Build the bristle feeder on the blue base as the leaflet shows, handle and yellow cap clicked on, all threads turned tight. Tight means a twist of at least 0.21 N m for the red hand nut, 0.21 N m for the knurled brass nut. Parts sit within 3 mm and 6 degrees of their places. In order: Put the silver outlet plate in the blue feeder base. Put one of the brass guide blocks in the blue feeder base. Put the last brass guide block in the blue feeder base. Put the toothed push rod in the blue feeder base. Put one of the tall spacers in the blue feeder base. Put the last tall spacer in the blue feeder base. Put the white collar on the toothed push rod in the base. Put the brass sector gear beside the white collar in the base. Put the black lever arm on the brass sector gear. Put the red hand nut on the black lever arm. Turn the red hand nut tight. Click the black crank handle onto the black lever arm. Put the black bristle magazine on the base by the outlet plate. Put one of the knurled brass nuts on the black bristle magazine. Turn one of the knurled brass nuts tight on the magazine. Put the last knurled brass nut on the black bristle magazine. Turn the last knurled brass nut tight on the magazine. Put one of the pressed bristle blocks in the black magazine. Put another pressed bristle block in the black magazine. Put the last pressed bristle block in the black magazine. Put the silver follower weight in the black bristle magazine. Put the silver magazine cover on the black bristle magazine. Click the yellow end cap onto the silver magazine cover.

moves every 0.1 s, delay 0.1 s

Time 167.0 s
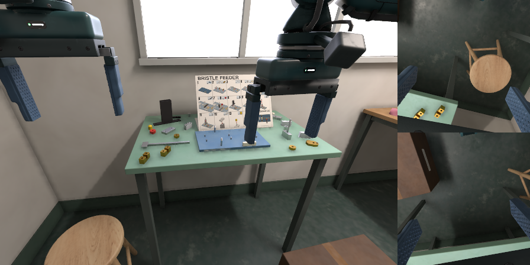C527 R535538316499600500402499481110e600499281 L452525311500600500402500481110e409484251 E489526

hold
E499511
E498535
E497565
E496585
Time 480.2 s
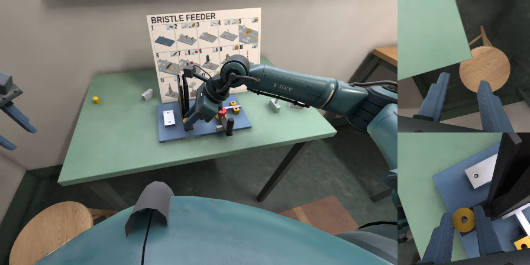C550 R488600342442581502505501600025e590560312 L406572304500600500468500405036e369520239 E488550

hold
R500501501500506501500
R500501501500512501500
R500501502500516500500
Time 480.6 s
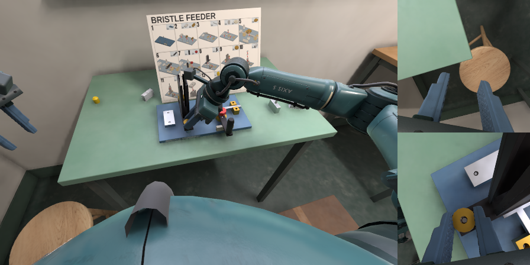C550 R488601342442581504508501600025e590560311 L406572304500600500468500405036e369520239 E488550

R500500502500518500500
R500500502500520501500
R500500502500520501500
R500500502500520501500
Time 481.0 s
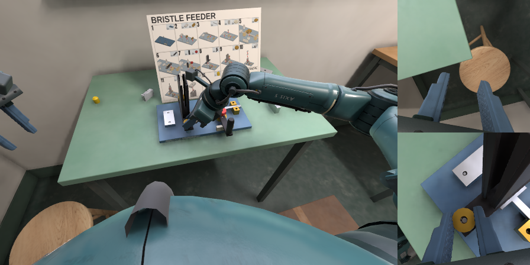C550 R488601342445581518532501595025e591561310 L406572304500600500468500405036e369520239 E488550

R500500502501520501500
R500500502501520501500
R500499502500520501500
R500499502500519500500e490504504
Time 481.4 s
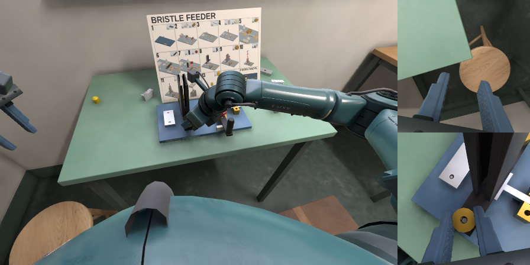C550 R489602343452581533558501582025e589563311 L406572304500600500468500405036e369520239 E488550

R500499502501519501500
R500499502501520501500
R501499502500520501500
R501499502500519501500
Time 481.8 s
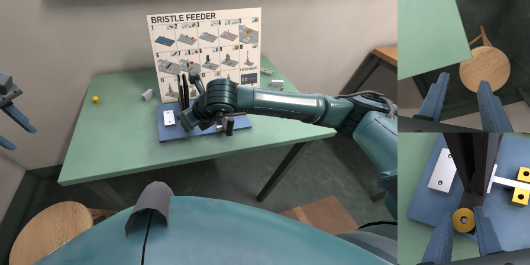C550 R489602343463582545578501563025e584565312 L406572304500600500468500405036e369520239 E488550

R501499502501519501500
R501498502501520501500
R501498502501520501500e480503505
R501498502501520501500
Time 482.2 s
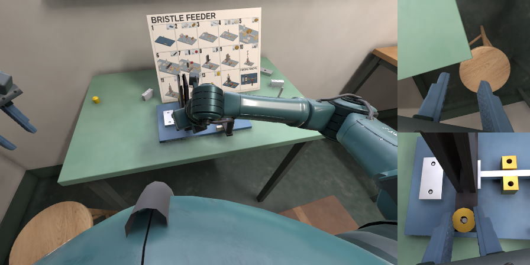C550 R489602343477582553592501539025e577568314 L406572304500600500468500405036e369520239 E488550

R501498501501520501500e480497506
R501498501501520501500e481489509
R500498501501519501500e482482511
R500498501501519501500e481479511
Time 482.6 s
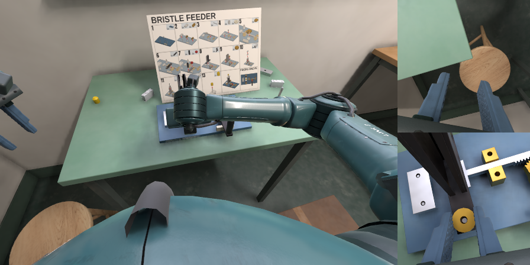C550 R489602343493582557599501511025e568567316 L406573304500600500468500405036e369520239 E488550

R500498501501519501500e480480509
R500498501501519501500e481480508
R500498501501519501500e481480507
R500498501501520501500e480479506
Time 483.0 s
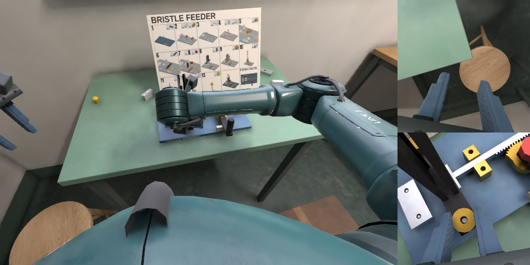C550 R490602343511582556598500480025e558557321 L406572304500600500468500405036e369520239 E488550

R500498501501520501500e480479505
R500498501501519501500e481479504
R500498501501519501500e483478503
R500498501501519501500e482478502
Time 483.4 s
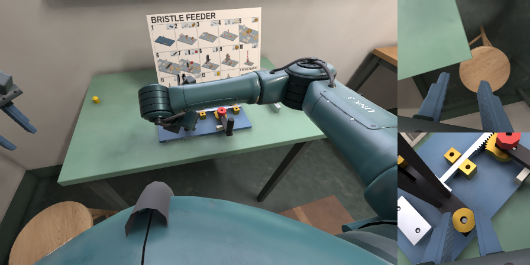C550 R490602343525582552590500456025e552551322 L406572304500600500468500405036e369520239 E488550

R500498501501519501500e480481500
R500498501501519501500e481482499
R500498501502518501500e484480499
R499498501502512501500
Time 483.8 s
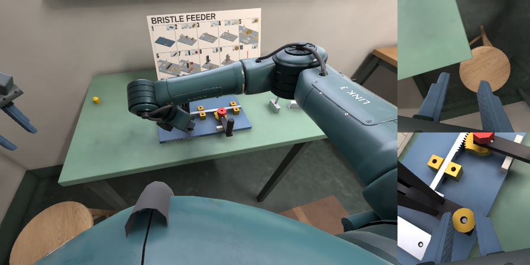C550 R491603343539582543575500433025e544544322 L406573304500600500468500405036e369520239 E488550

hold
hold
hold
R499498501501499500510
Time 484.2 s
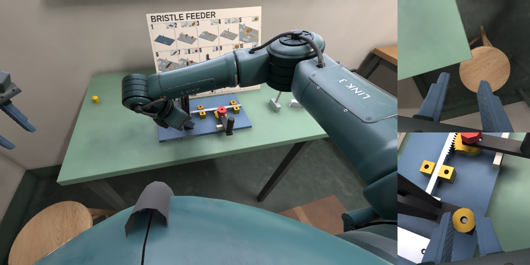C550 R491601342543582539567500426025e541540322 L406572304500600500468500405036e369520239 E488550

Re500493500
hold
R500500499
R500501499500497501500e502496501
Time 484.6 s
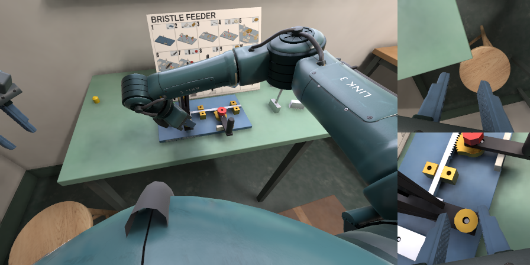C550 R491601343543581540567501426035e541539322 L406572304500600500468500405036e369520239 E488550

R500500500500484500500e509485501
R499500501500469500500
R499500501499461500500
R498499501499459500500
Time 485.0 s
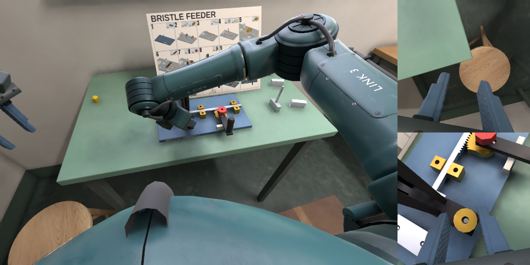C550 R490600343533581548582501442035e545533323 L406571304500600500468500405036e369520239 E488550

R499500500500459500500e540496501
R498500500500459500500
R498500500500459500500
R498501500500459499500
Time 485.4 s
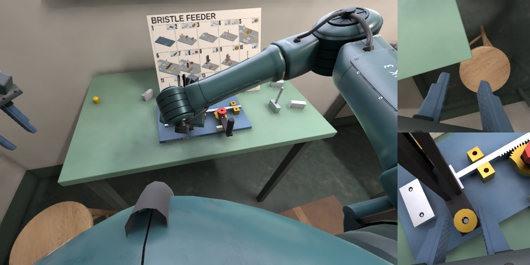C550 R490602343500581558600501498035e560532323 L406573304500600500468500405036e369520239 E488550

R498500500500459499500e540493491
R499500499500460500500
R499500498499459500500e533489488
R499501498499460500500
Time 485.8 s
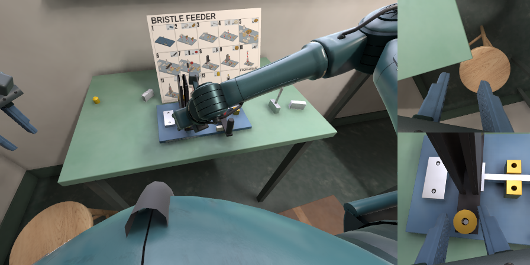C550 R489602343468581549584501554035e577530320 L406573304500600500468500405036e369520239 E488550

R498501499500464500500
R498500498500470500500
R499500498500473500500
R499500499500474499500
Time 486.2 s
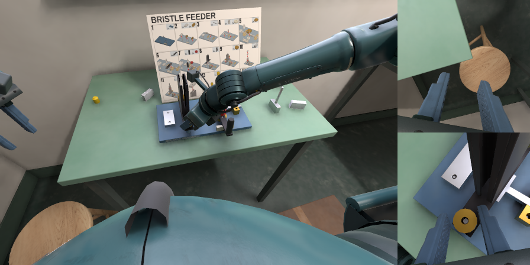C550 R488602342449581527548501588035e584524316 L406572304500600500468500405036e369520239 E488550

R500500500500474499500e506515500
R500500499500474500465e511532500
R501501498499481500500
R500500499500490500500e503514500
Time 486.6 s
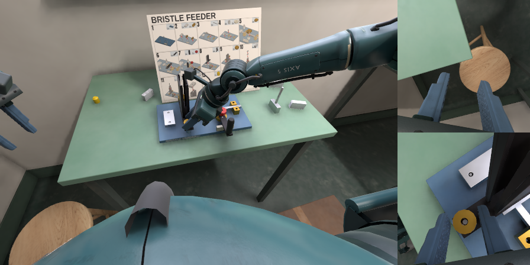C550 R488601342443582507513501599032e587529316 L406572304500600500468500405036e369520239 E488550

hold
hold
R499500500500507500500e499492500
R499500500500518500500
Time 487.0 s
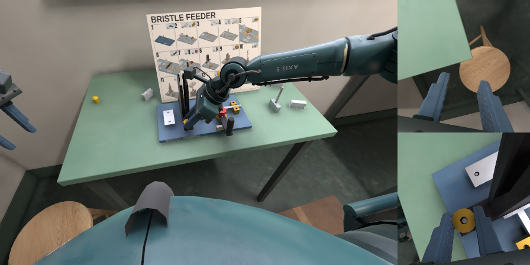C550 R488601342442582502505501600025e587532316 L406572304500600500468500405036e369520239 E488550

R499500501501525500500e496482500
R500500501501528500500e500499500
R500500501500529501500
R500499501500532501500
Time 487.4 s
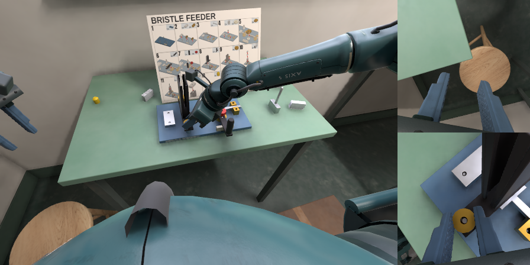C550 R489602343446582520535501594025e587529316 L406573304500600500468500405036e369520239 E488550

R500499502501536501500
R500498502501539501500
R500498502501540501500
R501498502501541501500e465510512
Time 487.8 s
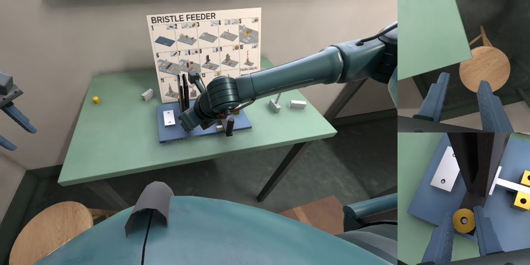C550 R489602343465582546580501559025e579535319 L406573304500600500468500405036e369520239 E488550

R501498501501541501500 Le500501500
R501498501501541501500e458507509
R501498501501541501500
R501498501501541501500
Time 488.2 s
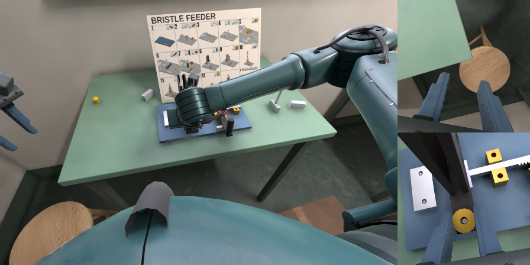C550 R490602343493582557599500512025e566538322 L406573304500600500468500405036e369520239 E488550

R501498500501541501500
R501498500501541501500e461502499
R501498499501541501500e460486498
R501498499502538501510e464481496 Le500501499
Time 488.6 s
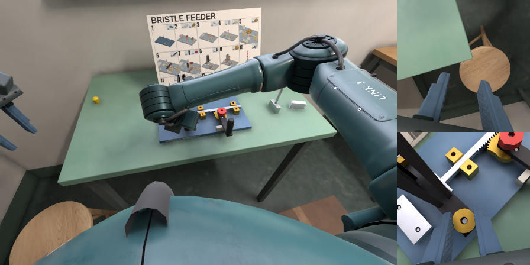C550 R490603343526582551589500455025e550542323 L406573304500600500468500405036e369520239 E488550

R500498500502524500500
R500499500501509500500
hold
R500500500500497501500
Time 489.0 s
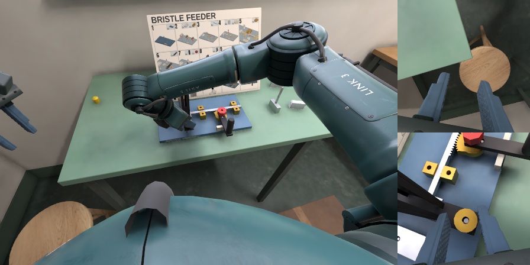C550 R491602343543581540567501426035e540537322 L406573304500600500468500405036e369520239 E488550

R499500501500484500500
R499500501500469500500
R499500501500461500500
R498499501500459500500
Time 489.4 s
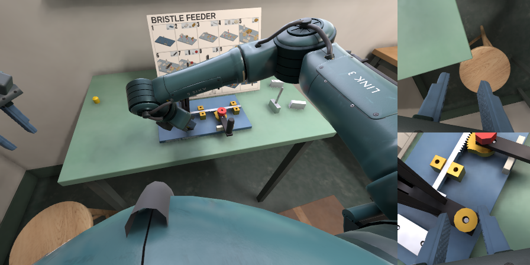C550 R490602343533581548582501442035e545535323 L406573304500600500468500405036e369520239 E488550

R498500500500459500500e536487500
R498500500500459500500
R498500500500459499500
R498500500500459499500e541492493
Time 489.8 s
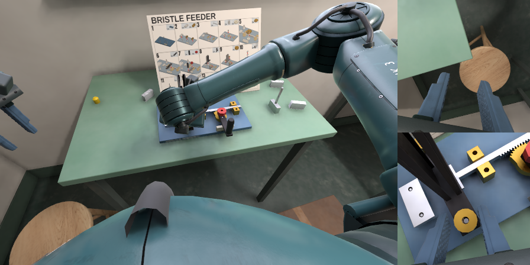C550 R490602343500581558600501498035e559530323 L406573304500600500468500405036e369520239 E488550

R498500499499459500500
R499501499499459500500e539491489
R499500499500459500500
R499501498500460499500
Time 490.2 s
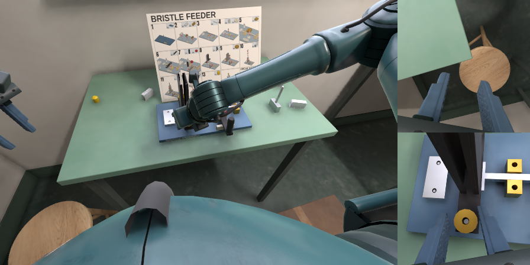C550 R489601343468582548584501554035e576526319 L406572304500600500468500405036e369519239 E488550

R499501498499466499500e512486493
R498500498499471500500e500478495
R499500498500474500500
R499500499500476500500
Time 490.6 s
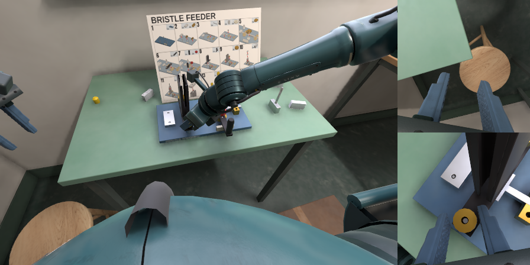C550 R489602342449582527549501587035e582521316 L406573304500600500468500405036e369520239 E488550

R499500500500478500500e510516500
R499500500500478500500e517535501
R502501499500478500465e517539500
R501500499500485500500
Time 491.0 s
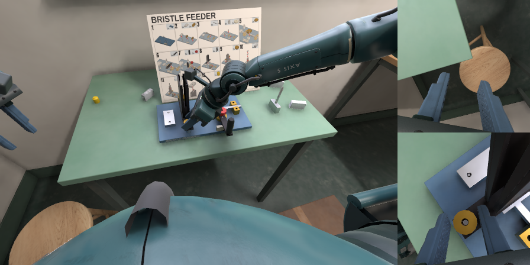C550 R488601342443582510519501598035e585525316 L406572304500600500468500405036e369520239 E488550

R500501499500493500500
hold
R499500499500501500500
R499500500500510500500e496487500
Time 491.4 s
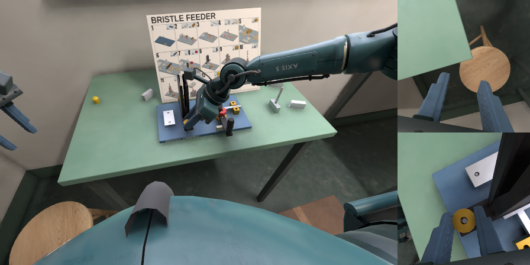C550 R488602342442581502505501600026e587531316 L406573304500600500468500405036e369520239 E488550

R499500500500519500500
R500500500500524500500e493482500
R500500500500526500500e500499500
R500500501500528500500e500512502
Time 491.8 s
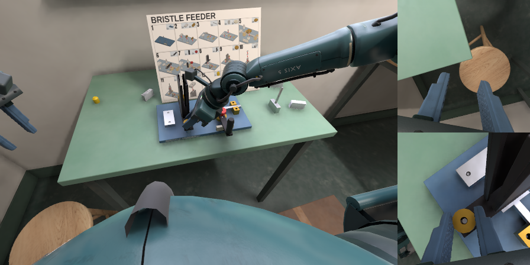C550 R489602343444582515527501596026e585524316 L406572304500600500468500405036e369520239 E488550

R500500501500530501500
R500499501500534501500
R500499501500538501500
R500499501500541501500e472510511
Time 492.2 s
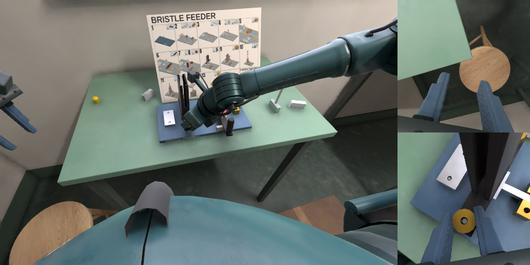C550 R489602343459582540570500572026e581531318 L406573304500600500468500405036e369520239 E488550

R501498501500541502500
R501498501500541502500
R501498501500541501500e459508509
R501498501501541501500
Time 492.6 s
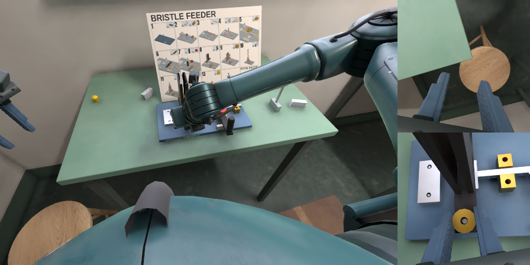C550 R490601343483582555596501528026e571533321 L406571304500600500468500405036e369519239 E488550

R501498500501541501500e459509504
R501498500501542501500
R501499500501542501500
R501499499501541501500e464502498
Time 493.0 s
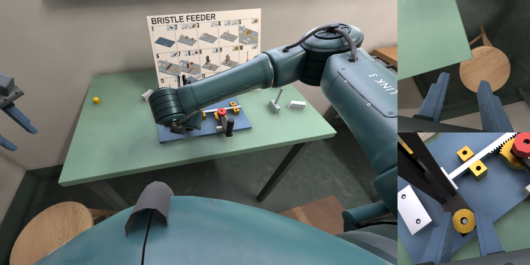C550 R490603343517582555595500470026e553539323 L406573304500600500468500405036e369520239 E488550

R501499499501539501500e466492496 Le500504500
R500499499501526501500
R499499500501511501500
hold
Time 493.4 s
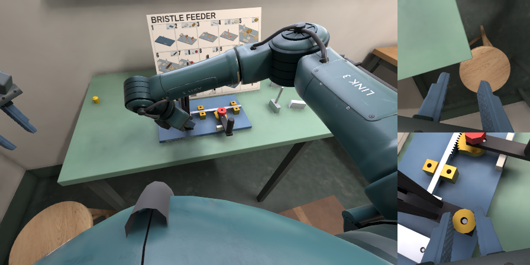C550 R491602343542581540569500427026e541537322 L406572304500600500468500405036e369520239 E488550

hold
R499499500501500500510
hold
hold
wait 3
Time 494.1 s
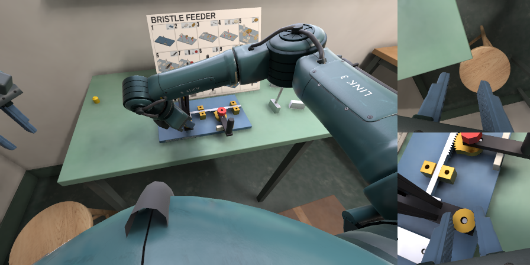C550 R491602343543581539567501426025e540538322 L406572304500600500468500405036e369520239 E488550

hold
hold
R501500500500498500500
R500500501500485500500
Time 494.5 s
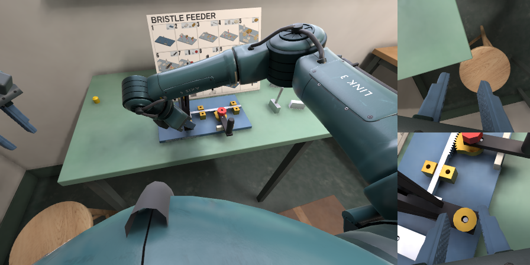C550 R490602343543581540567501426035e540537322 L406572304500600500468500405036e369520239 E488550

R499500502500470500500
R499500501500461500500e529485503
R499500501499459500500
R498500500499459500500
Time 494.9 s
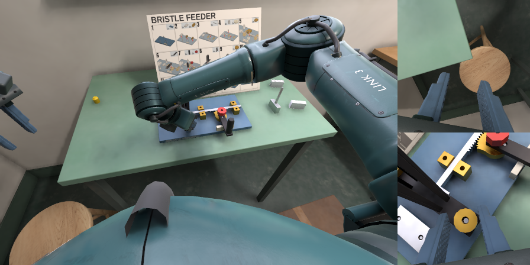C550 R490602343526581552589501454035e548534323 L406573304500600500468500405036e369520239 E488550

R498500500500460500500
R498500500500460500500
R498500500500459499500e540490493
R498500500500459499500
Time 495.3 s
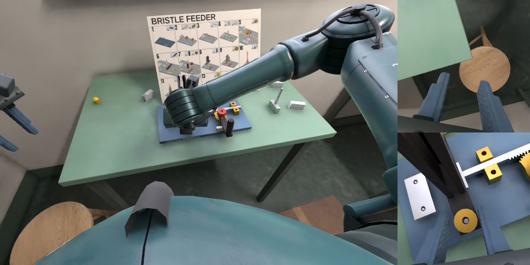C550 R489603343488581557598501518035e567530322 L406573304500600500468500405036e369521239 E488550

R498500499500459500500
R499500499499459500500e534490489
R499501498499460499500
R498500498500465500500e513483492
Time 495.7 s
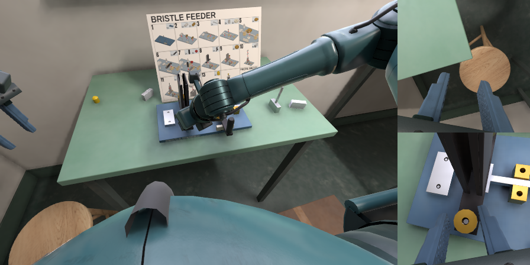C550 R489602343462582544577501564035e579526318 L406572304500600500468500405036e369520239 E488550

R498501498500471500500e504479494
R499500498499474500500
R500500499500476500500
R500500500500477500500e509514500
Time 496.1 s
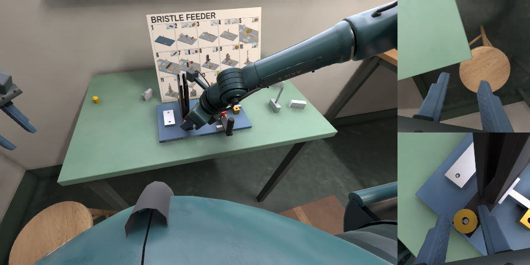C550 R488602342447582523542501591035e581518316 L406572304500600500468500405036e369520239 E488550

R500501500500477500500e516533501
R500501499500478500465e517539500
R501500498500484500500
hold
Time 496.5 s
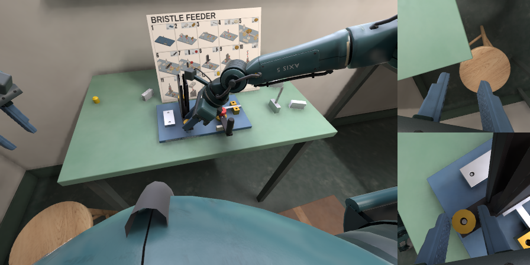C550 R488602342442581506511501599034e586528316 L406572304500600500468500405036e369520239 E488550

hold
R499500499500501500500
R499499500500508500500e497488500
R499500500500518500500
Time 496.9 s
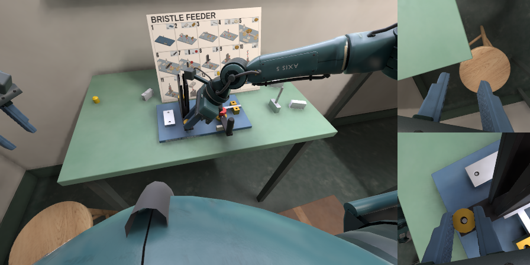C550 R488602342442581503506501600025e586529316 L406572304500600500468500405036e369520239 E488550

R499500501500524500500e493480500
R500500500500526500500e499497500
R500499501500528500500e502510501
R500499501501530500500
